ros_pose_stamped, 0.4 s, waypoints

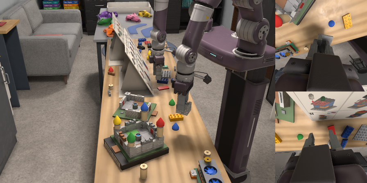R 329 -152 113, -1 0 -100, -21 -98 0, 48. L 407 236 161, 0 1 -100, -77 -64 0, 25. Base. Camera 955 1073 770, -34 -81 -48, -92 39 0
right_pose: {position: {x: 0.3291, y: -0.1518, z: 0.1133}, orientation: {x: 0.994, y: -0.107, z: -0.002, w: 0.001}}
right_gripper: {position: 0.0479}
left_pose: {position: {x: 0.4065, y: 0.2361, z: 0.1611}, orientation: {x: -0.905, y: 0.426, z: 0.002, w: 0.002}}
left_gripper: {position: 0.0251}
base: {forward: 0.0000, left: 0.0000, turn_left: 0.000}

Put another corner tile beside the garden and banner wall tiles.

right_pose: {position: {x: 0.3288, y: -0.1508, z: 0.1136}, orientation: {x: 0.994, y: -0.107, z: -0.002, w: 0.002}}
left_pose: {position: {x: 0.4061, y: 0.2369, z: 0.1609}, orientation: {x: -0.904, y: 0.426, z: 0.002, w: 0.002}}
left_gripper: {position: 0.0000}
base: {forward: -0.0035, left: 0.0253, turn_left: -0.147}
